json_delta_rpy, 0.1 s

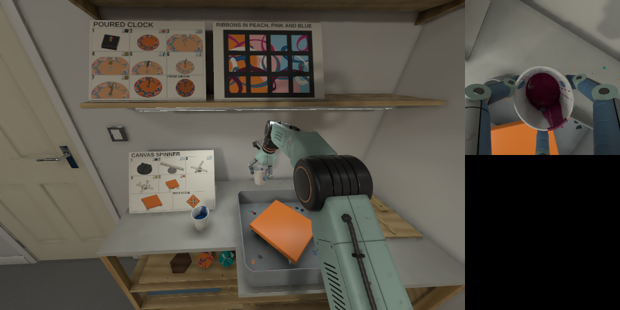R 639 -155 172, 27 5 -96, -27 -95 -13, 60, tips 0 -37 146, 33 19 146, -33 19 146. Base. Camera 69 181 613, 84 -28 -47, -32 -95 0

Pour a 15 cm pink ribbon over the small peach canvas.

{"arm": {"position": {"x": -13.4, "y": -4.2, "z": 1.5}, "rotation": {"roll": -0.4, "pitch": 1.4, "yaw": 3.7}, "grip": 0.32}}
